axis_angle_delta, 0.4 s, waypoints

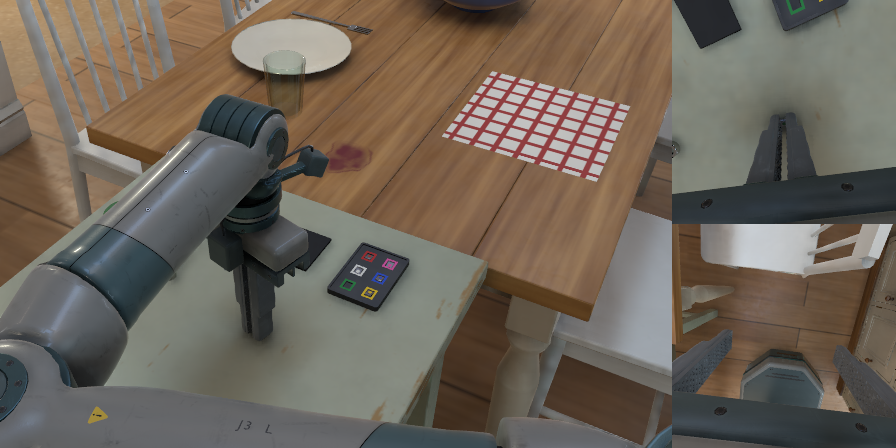R 673 80 199, 0 0 -100, 0 -100 0, 128. L 281 690 13, 0 0 -100, -25 -97 0, 7. Camera -208 339 666, 68 35 -64, 47 -88 2

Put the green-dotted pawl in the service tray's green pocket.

right position: 0.0 0.0 0.0; rotation: 0.70 -0.71 0.08 0.1
left position: 1.0 -0.6 1.8; rotation: 0.41 -0.38 -0.83 0.3; gripper: 0.0
